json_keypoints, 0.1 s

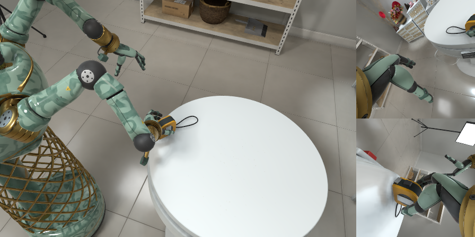R 464 -231 163, 79 14 -60, -17 98 0, 64, tips 13 1 105, 18 77 106, 3 77 105. L 427 -7 235, 0 0 -100, -100 0 0, 81, tips 13 10 103, 18 -89 104, 3 -89 105. Camera 219 -744 847, 33 57 -75, 90 -44 6
{"right": {"points": [369.9, -248.1, 234.6, 471.6, -272.3, 162.4, 457.0, -189.9, 162.7], "thumb": [12.9, 0.9, 104.6], "index": [17.6, 77.0, 105.6], "middle": [3.4, 77.3, 104.9]}, "left": {"points": [427.6, -7.2, 354.6, 377.1, -7.0, 234.7, 477.7, -6.9, 234.6], "thumb": [12.7, 10.3, 103.3], "index": [17.8, -89.0, 104.3], "middle": [3.5, -89.5, 105.3]}}

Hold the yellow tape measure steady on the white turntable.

{"right": {"points": [358.8, -249.7, 239.3, 460.4, -273.6, 167.0, 445.9, -191.9, 167.3], "thumb": [12.9, 1.7, 104.7], "index": [17.3, 76.9, 105.7], "middle": [3.4, 77.4, 105.8]}, "left": {"points": [427.3, -6.9, 354.8, 376.9, -6.9, 234.8, 477.5, -6.8, 234.8]}}
